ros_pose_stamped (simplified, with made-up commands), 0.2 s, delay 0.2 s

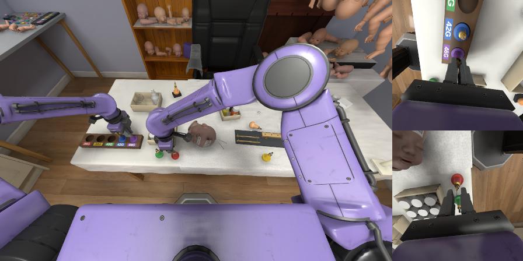R 364 113 104, 0 0 -100, -100 1 0, 18. L 454 337 89, 0 0 -100, 100 -3 0, 10. Base. Head 0 58. Camera 118 -1 651, 53 0 -85, 0 -100 0
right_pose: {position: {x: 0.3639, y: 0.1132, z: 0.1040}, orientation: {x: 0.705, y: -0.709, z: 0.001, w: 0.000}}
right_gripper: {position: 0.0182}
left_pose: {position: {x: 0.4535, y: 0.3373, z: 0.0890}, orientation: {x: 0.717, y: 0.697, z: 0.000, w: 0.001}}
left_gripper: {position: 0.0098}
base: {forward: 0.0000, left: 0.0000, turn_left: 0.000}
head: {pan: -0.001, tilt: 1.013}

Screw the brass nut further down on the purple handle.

right_pose: {position: {x: 0.3707, y: 0.0603, z: 0.1547}, orientation: {x: 0.722, y: -0.692, z: -0.001, w: 0.002}}
left_pose: {position: {x: 0.4535, y: 0.3385, z: 0.0837}, orientation: {x: 0.967, y: 0.256, z: -0.001, w: 0.002}}
left_gripper: {position: 0.0002}
base: {forward: 0.0001, left: 0.0000, turn_left: 0.000}
head: {pan: -0.002, tilt: 1.011}
